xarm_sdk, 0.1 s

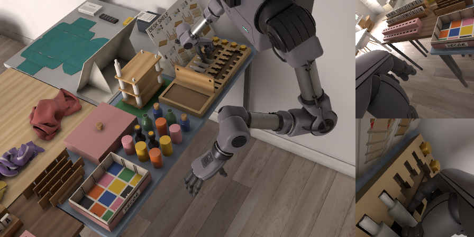R -28 -551 51, -15 41 -90, -83 -55 -12, 13, tips 15 27 124, 22 66 125, 5 44 73, -11 40 66, -27 38 59. L 333 301 322, -6 7 -100, -99 13 7, 96, tips 15 12 123, 26 -105 124, 5 -106 125, -16 -106 122, -40 -102 103. Base. Camera 564 931 1377, -17 -65 -75, -93 35 -9
right.set_servo_cartesian([-28.2, -551.1, 51.4, -172.7, 24.9, -53.3])
right.set_gripper_position(112)
right.move_thumb(15.2, 27.1, 124.1)
right.move_index(22.2, 66.1, 125.4)
right.move_middle(5.0, 43.5, 73.4)
right.move_ring(-11.3, 40.2, 65.5)
right.move_little(-27.1, 37.7, 59.1)
left.set_servo_cartesian([333.3, 300.7, 321.8, 176.0, 3.6, -97.6])
left.set_gripper_position(850)
left.move_thumb(15.0, 12.0, 123.1)
left.move_index(25.9, -105.4, 124.4)
left.move_middle(5.0, -106.2, 125.3)
left.move_ring(-16.1, -106.3, 121.7)
left.move_little(-39.7, -102.0, 103.2)
base.move(0.0, 0.0, 0.0)

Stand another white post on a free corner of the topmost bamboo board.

right.set_servo_cartesian([-28.3, -551.2, 46.4, -172.7, 24.9, -53.3])
right.set_gripper_position(122)
right.move_thumb(15.1, 25.9, 124.3)
right.move_index(22.5, 67.2, 125.4)
right.move_middle(5.0, 43.6, 74.2)
right.move_ring(-11.3, 40.2, 66.3)
right.move_little(-27.1, 37.7, 59.2)
left.set_servo_cartesian([333.4, 300.6, 321.8, 176.0, 3.6, -97.6])
left.move_thumb(15.0, 11.9, 123.1)
base.move(-0.1, -0.1, 0.0)
